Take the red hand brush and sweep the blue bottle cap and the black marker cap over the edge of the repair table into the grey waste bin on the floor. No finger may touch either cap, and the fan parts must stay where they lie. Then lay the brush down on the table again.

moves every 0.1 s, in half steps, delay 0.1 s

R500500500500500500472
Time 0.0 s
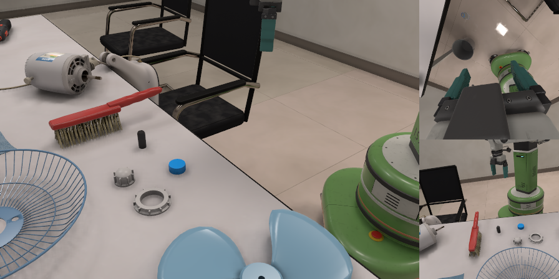C532 R535571467500600500517500598094e605523424

R484502499499496502500
R461504498499488504500
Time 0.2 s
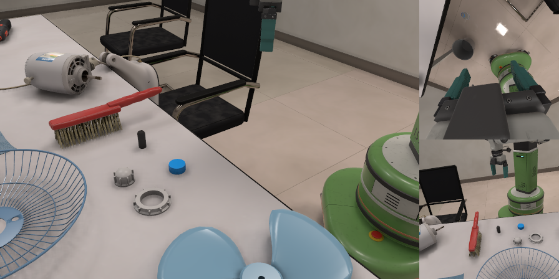C532 R534571467500600500516500599094e603523424

R432508494499480509500
R409512493498474511500
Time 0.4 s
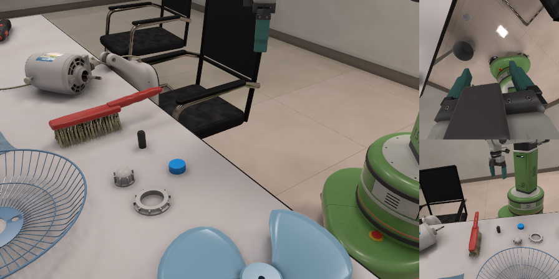C532 R529571467498600500511501599083e601523424

R395514493497472512500
R390516493496470514500e415510499
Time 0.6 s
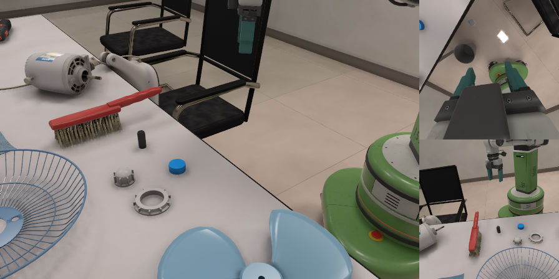C532 R515573466493600498498502600066e588526423

R390518493496468514500e417508503
R390518493496468514500e418514509
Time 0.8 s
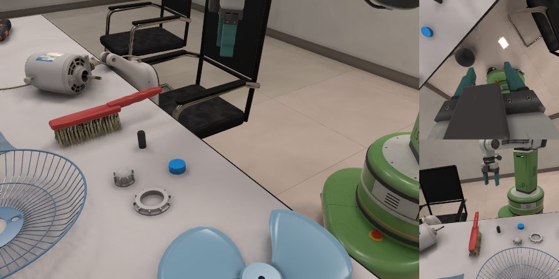C532 R506575465490599496489503599066e584526423

R390520493497468515500e422518514
R391522491497468515500e421516518
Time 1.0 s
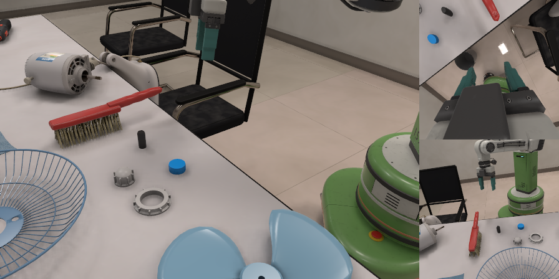C532 R494577464486599493477503597066e574528424

R394526491496470514500e425514520
R394530491496470514500e427516524
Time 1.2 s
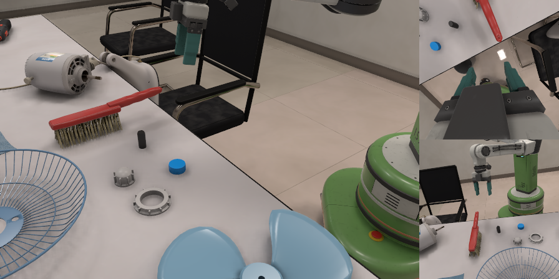C532 R480581463481598490463503593066e562530427

R399536489497470515500e432520527
R406540487498470513500
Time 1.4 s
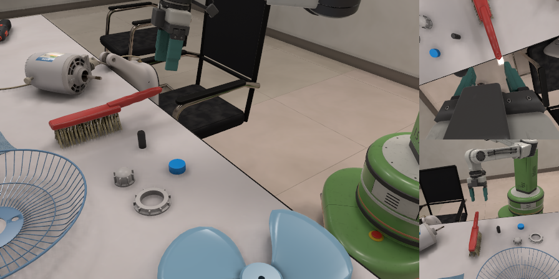C532 R468585462478596486453501588066e554532430

R430538486498478511500
R457532489497488505500
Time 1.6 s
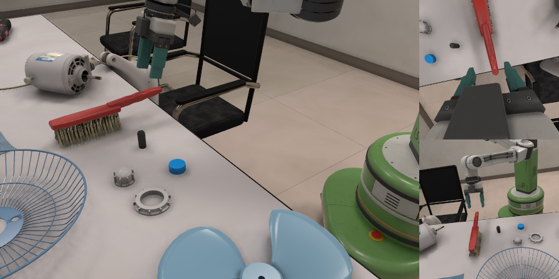C532 R462588461476596484446500584066e551534432

R478520493498496503500
R491512496
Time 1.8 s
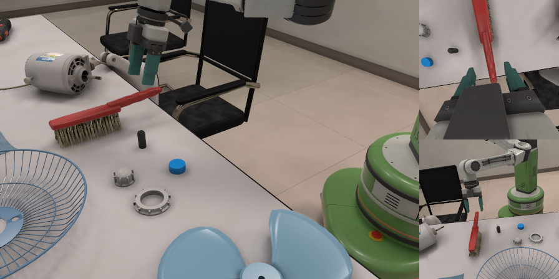C532 R458591460475595483443500582066e547536434

hold
hold
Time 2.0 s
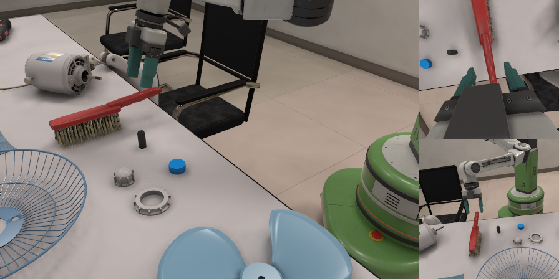C532 R457592460475595482443500582066e547537434

hold
hold
R493516496500498500486
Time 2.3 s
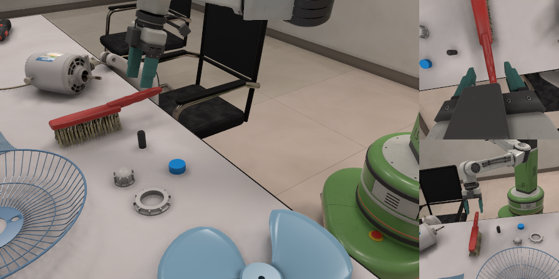C532 R457592460475595482443500582066e547537434

R485534490
R478552486
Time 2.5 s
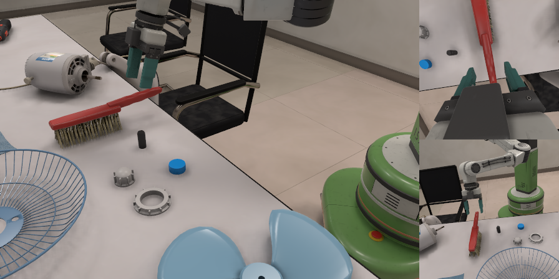C532 R457593459475595482443500582066e547537435

R476562482e487524516
R479562484e487522516
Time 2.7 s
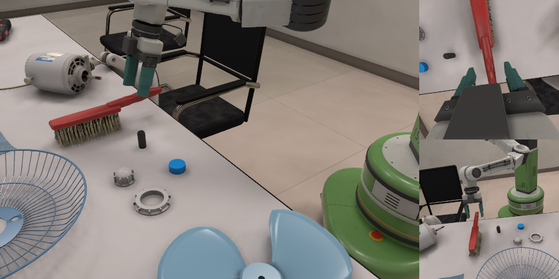C532 R454599458475595482443500582063e545540436

R483552489500500500476e490522515
R488540492e495518511
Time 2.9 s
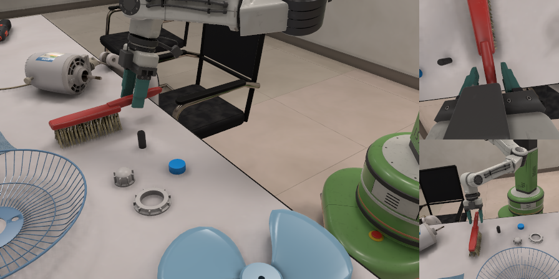C532 R451607456475595482443500582048e543544439

R493526496
R497512498
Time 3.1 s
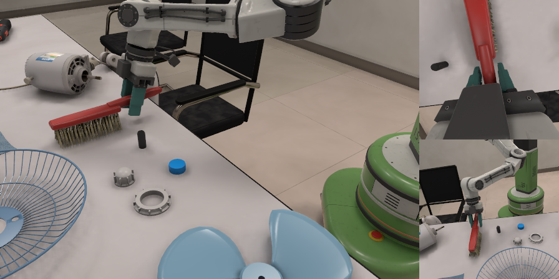C532 R450611455475595482443500582030e543545440

hold
R500498500
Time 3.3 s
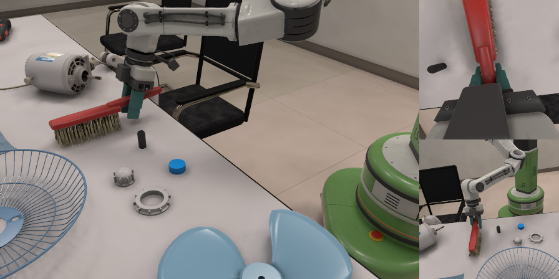C532 R450612455475595482443500582030e543545440

R502498501499500502470
hold
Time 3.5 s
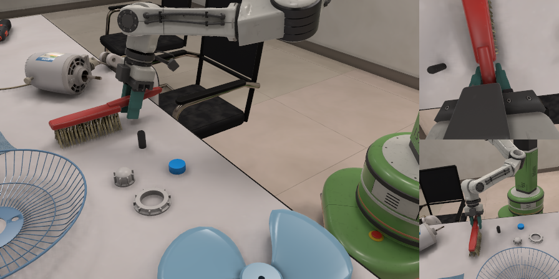C532 R450612455475595482443500582030e543545440

hold
hold
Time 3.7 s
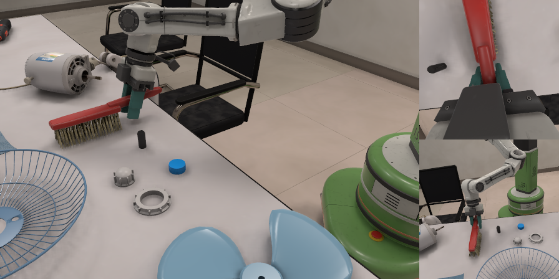C532 R450612455475595482443500582030e543545440

hold
hold
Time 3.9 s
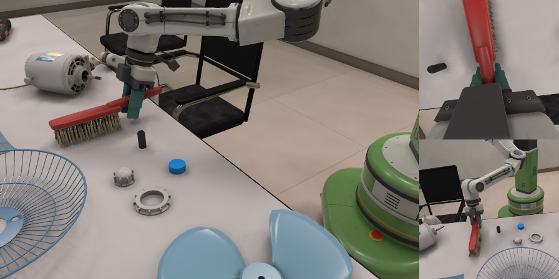C532 R450612455475595482443500582026e543545440

hold
hold
R511480505500492500500
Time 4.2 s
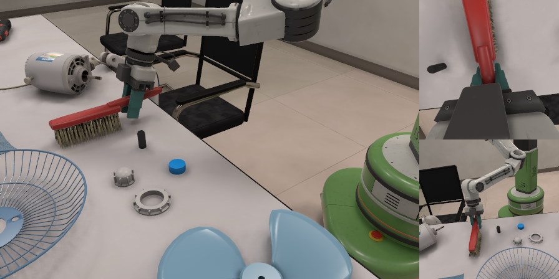C532 R450612455475595482443500582026e543545440

R527464513500484500500
R551466524500478500500
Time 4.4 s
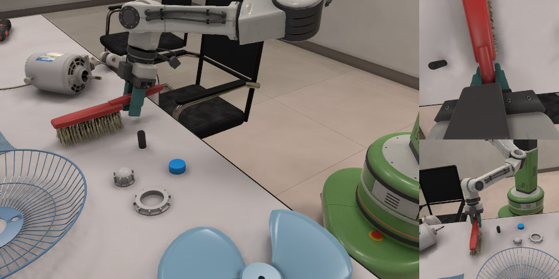C532 R453609456476595481438500578026e544544439

R569482533500474500500e534504484
R561500530500478500500e530510491
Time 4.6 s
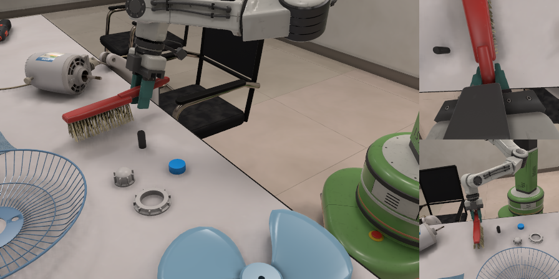C532 R458607459477595479432500574026e546545438

R542512520500486500500e521514497
R521514511500492500500e510510499
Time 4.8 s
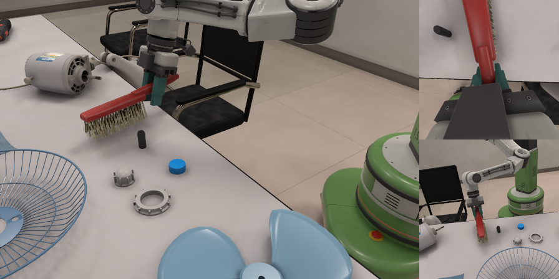C532 R464608462479595478427500568026e549546436

R509506504
hold
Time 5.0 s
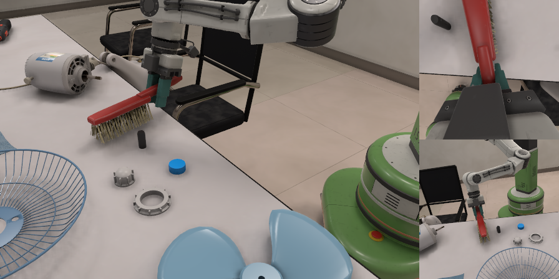C532 R466609463480595478425500566026e551547436

hold
hold
R513504492499498502500
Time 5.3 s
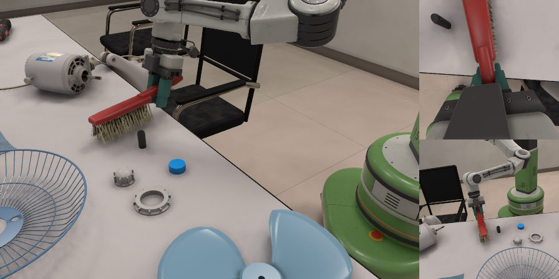C532 R466609462480595478425500567026e551547436

R528510480498496503500
R537512469499494502500
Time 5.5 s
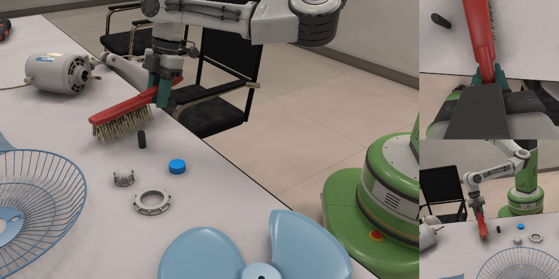C532 R467610462480595477425500566026e552547436

R541508467498492499500
R546504463497492501500
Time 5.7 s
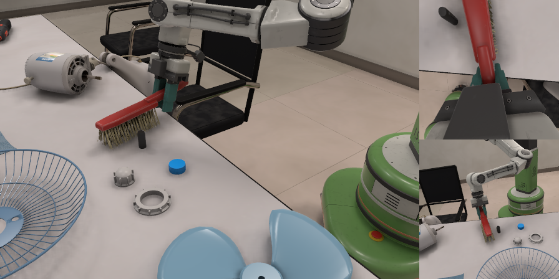C532 R472611458480595477423500564026e559549434

R548500462e554496483
R548498462500496500500e556494484
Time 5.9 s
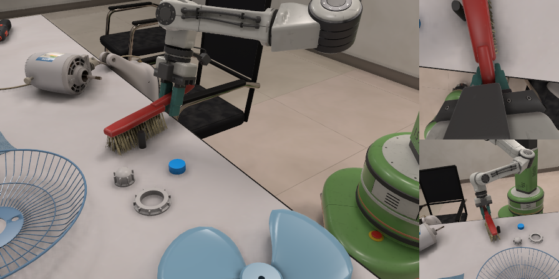C532 R476612455481595476422500562026e562549433

R550498463500496500500e556494487
R551498462e558494488
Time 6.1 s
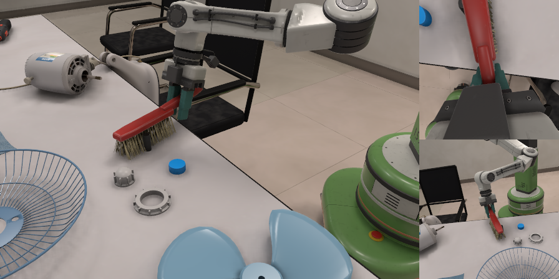C532 R483612450481595476421500561026e571548431

R551498462497498501500e559494490
R551498462498496499500e558494492
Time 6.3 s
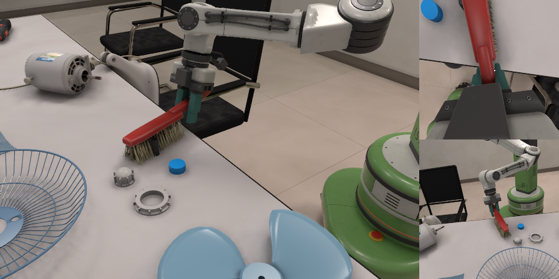C532 R488612445481595475420500560026e578548430

R551498462500496500500e557492494
R551498462e560492496
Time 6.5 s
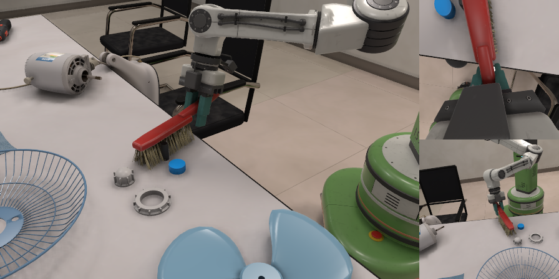C532 R493612442482595475420500559026e581547429

R550498463499496502500e558492499
R549498465497494501500
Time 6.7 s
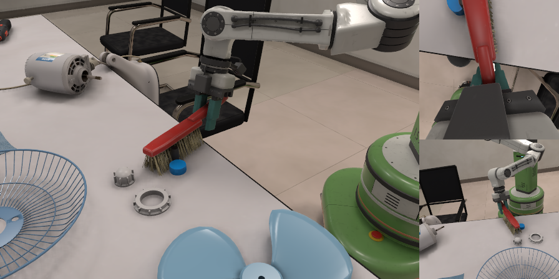C532 R499612437482595475419500559026e591546429

R547498464497494501500
R546498466500494500500
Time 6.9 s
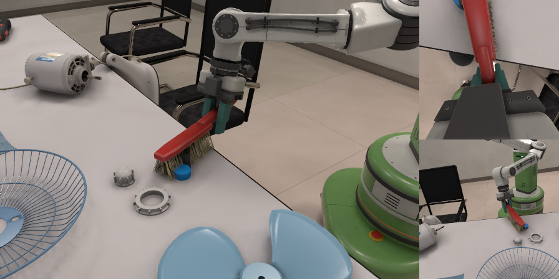C532 R505612433482595474418500557026e596546429

R548498467500494500500
R547498468499492502500
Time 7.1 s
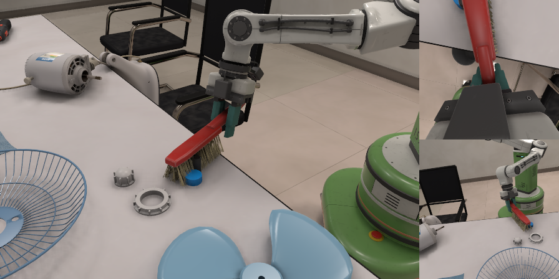C532 R510612429483595474416500555026e602545430

R545498467497490501500
R544498469498490499500e537488505
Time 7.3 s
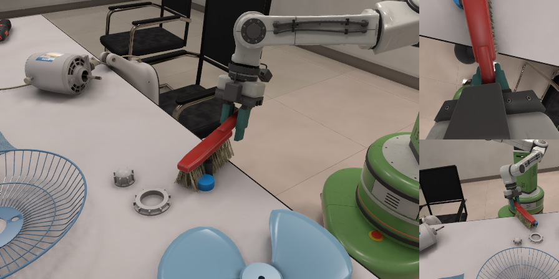C532 R514612427484595474415500553026e605545430

R543498471500488500500e537488505
R539496473499486502500
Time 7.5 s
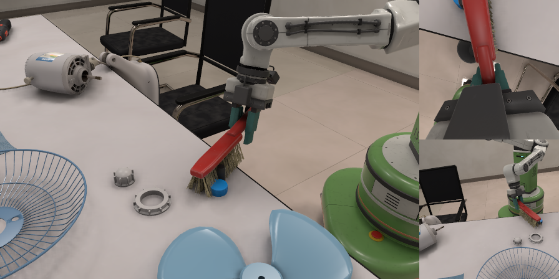C532 R519612423485595473413500550026e609544431

R538498475499486502500
R537498476497484501500
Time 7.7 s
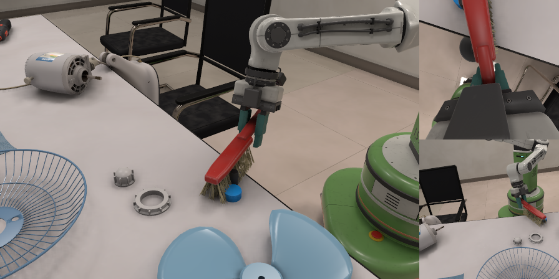C532 R524612420486595472410500544026e615543432

R536498478498484499500
R531498482500486500500
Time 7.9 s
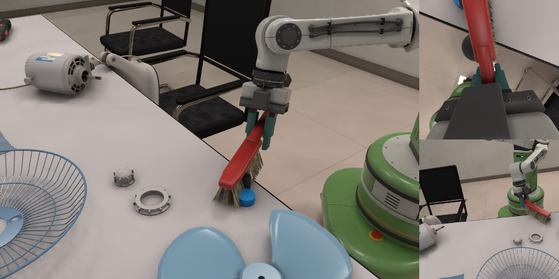C532 R527612418488595471408500539026e616543433

R524498485499486502500
R520498487497486501500
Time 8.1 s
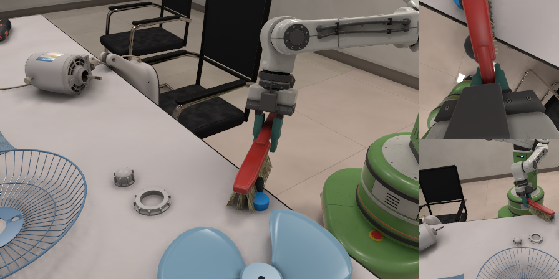C532 R531612416490595471406500534026e619544434

R518498490498488499500
R518498490500488500500
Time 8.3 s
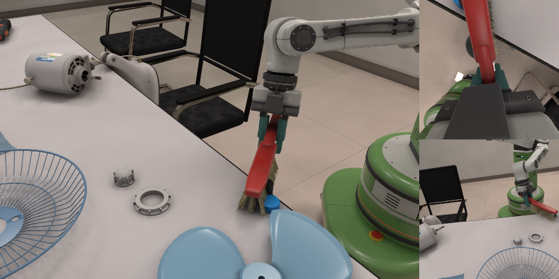C532 R533612414491595470404500528026e621544435

R518498490499488502500
R518498490497488501500
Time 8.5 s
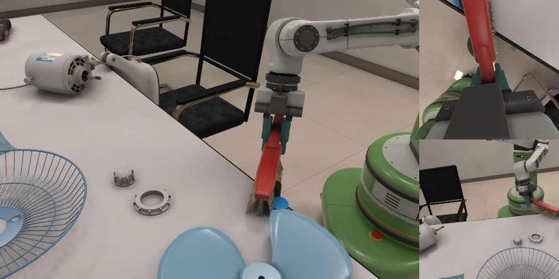C532 R535612413492595470403500525026e621544435

R517498489498488499500e509494501
R515498491498486499500e507494500
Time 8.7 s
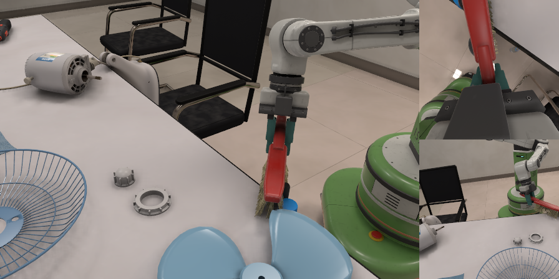C532 R537612412494595470402500520026e623545436

R517496492499486502500
hold
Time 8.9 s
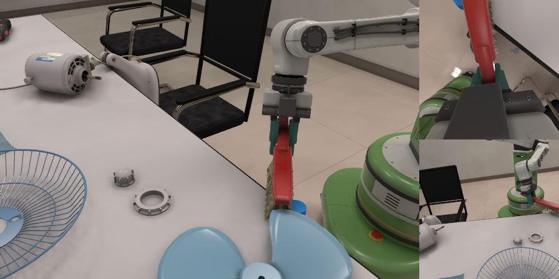C532 R539612411496595469401500515026e623544436

hold
R500500500498500499500
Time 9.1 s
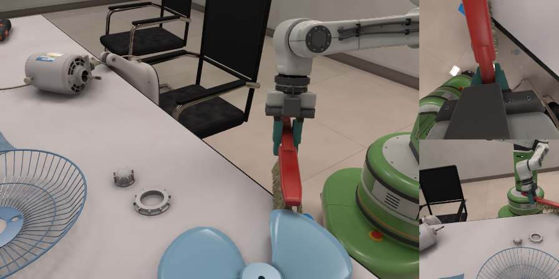C532 R540612411496595470401499512026e624544437

hold
R500498500
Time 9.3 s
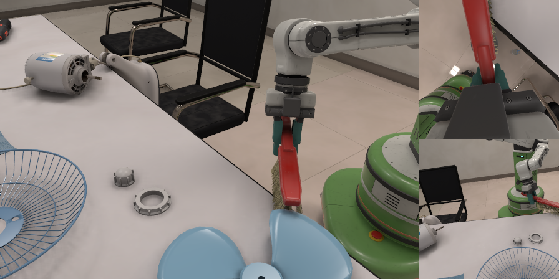C532 R540612411496595469401500512026e624544437

R496494502
R482476510497504501500
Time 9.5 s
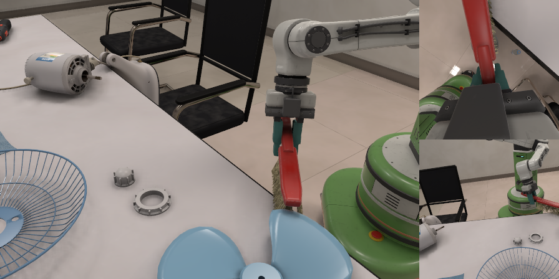C532 R540612411496595469401500512026e624544437

R463456517497508501500
R442446527498516499500
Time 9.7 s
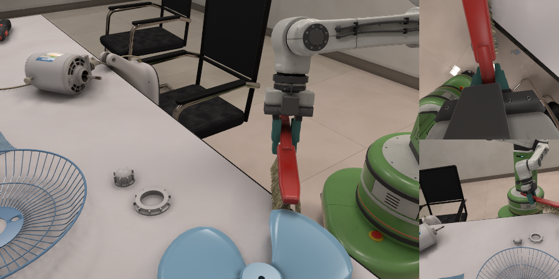C532 R538610411496595469401500513026e623544436

R427448536500522500500e440474468
R416460541500524500500e431482470
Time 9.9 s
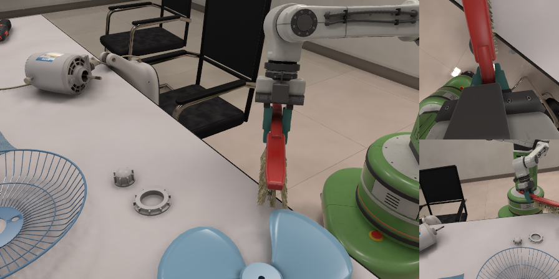C532 R532604414494595469402500518026e618542433

R411474542499526502500e424488474
R407488544497526501500
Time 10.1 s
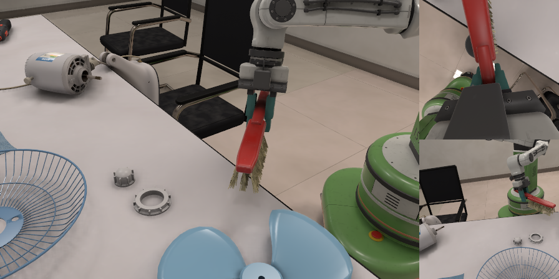C532 R521599420491595471404500529026e606539428

R407494547497526501500
R407498547499526502500
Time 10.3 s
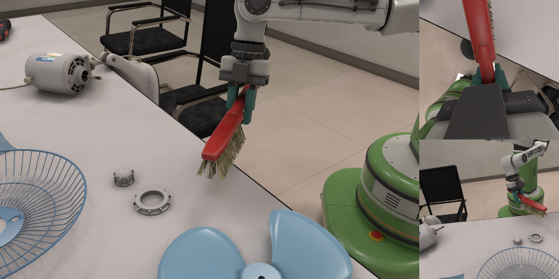C532 R513599423489595471407500537026e601539427

R406498546499526502500e413498494
R406498546499526502500e411494497
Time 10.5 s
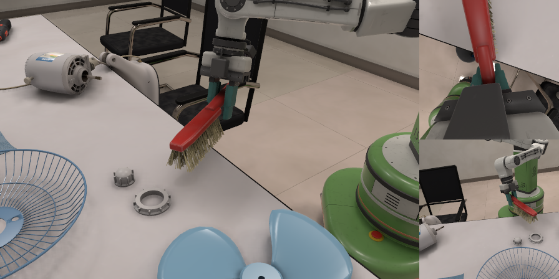C532 R503599429486595472411500546026e592539426

R406498546499526502500e412496503
R407498544499526502500e414498508
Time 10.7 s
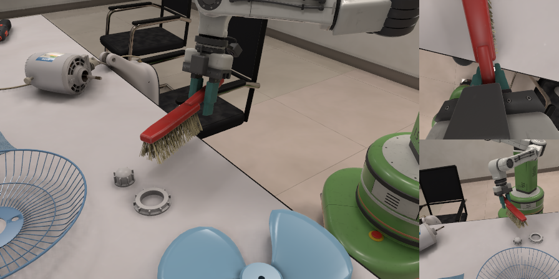C532 R490599435483595475417500556026e577539426

R407498544499526502500e413494513
R407498547499524502500
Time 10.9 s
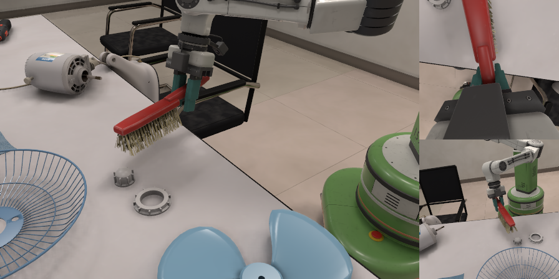C532 R482599439481595476422500562026e572539427

R408500545499524502500
R411516545499526502500
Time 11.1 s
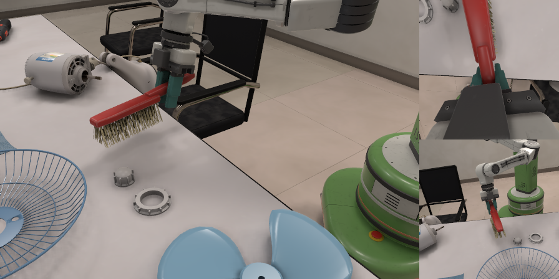C532 R470599445479595479430500571026e558538430

R416532541498524503500e429512532
R432548535498518503500e440516533
